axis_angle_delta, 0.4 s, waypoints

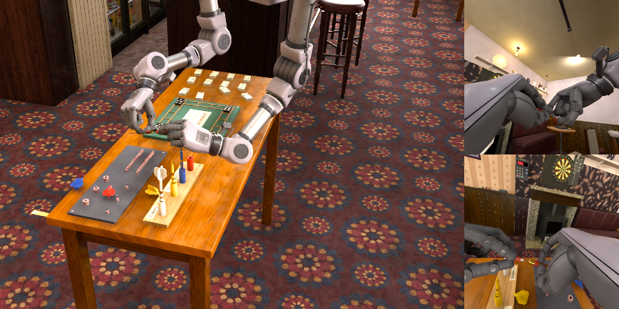R 432 -23 188, 15 46 -87, 98 4 19, 0, tips 15 37 108, 21 54 110, 5 45 63, -12 43 56, -28 40 51. L 403 32 211, 42 -88 -21, -58 -9 -81, 0, tips 15 -39 124, 21 -51 125, 5 -54 125, -12 -43 56, -28 -40 51. Base. Camera 1235 1061 940, -63 -58 -52, -69 73 2

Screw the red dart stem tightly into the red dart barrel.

right position: 0.0 0.0 0.0; thumb: 0.3 1.4 -0.7; index: -0.1 -1.4 -0.9; middle: 0.0 0.0 0.0; ring: 0.0 0.0 0.0; little: 0.0 0.0 0.0
left position: 0.4 -0.1 0.2; rotation: 0.47 0.48 -0.74 2.7; thumb: 0.1 -0.7 -0.2; index: 0.0 0.4 -0.1; middle: 0.0 0.3 -0.1; ring: 0.0 0.0 0.0; little: 0.0 0.0 0.0
base: 0.0 0.0 0.0
